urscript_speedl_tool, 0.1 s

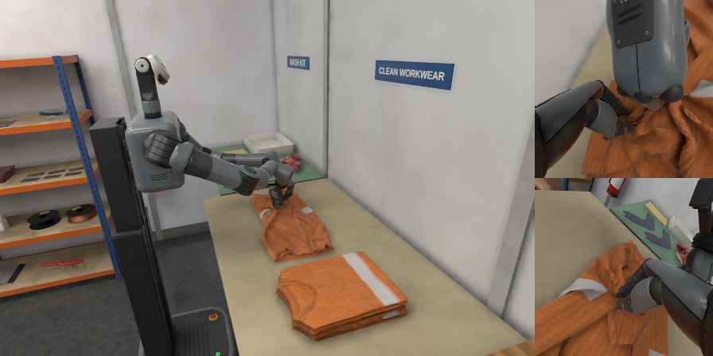R -3 744 1455, 3 100 -6, -36 7 93, 0, tips 16 36 125, 24 50 125, 6 52 125, -13 48 121. L 40 747 1540, -16 99 7, -89 -17 43, 0, tips 16 -34 125, 24 -51 125, 6 -49 125, -13 -48 121. Base. Camera 791, -2 38 92, 100 6 0

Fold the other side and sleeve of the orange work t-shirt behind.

speedl(in_tool([0.000, -0.015, 0.012, 0.12, -0.01, -0.09]), a=5) # right
rq_move(255) # right
set_thumb([-0.005, -0.031, 0.010]) # right
set_index([0.000, 0.027, 0.009]) # right
set_middle([0.000, 0.016, 0.006]) # right
set_ring([-0.005, 0.020, 0.000]) # right
speedl(in_tool([0.000, 0.000, 0.000, 0.00, 0.00, 0.00]), a=5) # left
rq_move(254) # left
set_thumb([0.000, 0.000, 0.000]) # left
set_index([0.000, 0.000, 0.000]) # left
set_middle([0.000, 0.000, 0.000]) # left
set_ring([0.000, 0.000, 0.000]) # left
set_base([0.000, 0.000, 0.00])
